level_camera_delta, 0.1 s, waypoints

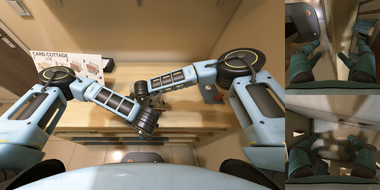R -5 532 296, -1 98 20, 100 0 7, 75, tips 19 -46 132, 19 45 131, -19 45 131, -19 -46 131. L 19 497 154, 3 98 20, 12 -20 97, 89, tips 19 67 131, 19 -38 131, -19 -38 131, -19 23 131. Base. Head 0 54. Camera 552, 0 81 59, 100 0 0

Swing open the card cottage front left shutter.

R500508500500501500501t500500500i500500500m500503500r500495500 L490499507499500500497t499497501i500500500m500500500r500500500 B500500500 E497497
